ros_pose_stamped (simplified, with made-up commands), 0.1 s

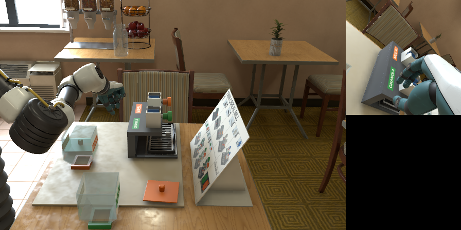R 424 -365 1015, 28 -13 -95, 93 28 24, 22, tips 15 28 124, 24 65 126, 6 65 126, -10 40 66, -21 39 60. Base. Camera -535 -1000 1516, 84 35 -42, 40 -92 2
pose: {position: {x: 0.4239, y: -0.3647, z: 1.0150}, orientation: {x: 0.597, y: 0.787, z: 0.035, w: 0.152}}
gripper: {position: 0.0219}
thumb: {thumb_x: 0.0151, thumb_y: 0.0283, thumb_z: 0.1242}
index: {index_x: 0.0237, index_y: 0.0649, index_z: 0.1258}
middle: {middle_x: 0.0061, middle_y: 0.0654, middle_z: 0.1256}
ring: {ring_x: -0.0097, ring_y: 0.0400, ring_z: 0.0663}
little: {little_x: -0.0215, little_y: 0.0389, little_z: 0.0600}
base: {forward: 0.0000, left: 0.0000, turn_left: 0.000}

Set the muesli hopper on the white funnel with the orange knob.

pose: {position: {x: 0.3887, y: -0.3281, z: 0.9936}, orientation: {x: 0.577, y: 0.802, z: 0.075, w: 0.136}}
gripper: {position: 0.0217}
thumb: {thumb_x: 0.0152, thumb_y: 0.0284, thumb_z: 0.1240}
index: {index_x: 0.0237, index_y: 0.0642, index_z: 0.1252}
middle: {middle_x: 0.0061, middle_y: 0.0650, middle_z: 0.1250}
ring: {ring_x: -0.0098, ring_y: 0.0400, ring_z: 0.0657}
little: {little_x: -0.0212, little_y: 0.0390, little_z: 0.0602}
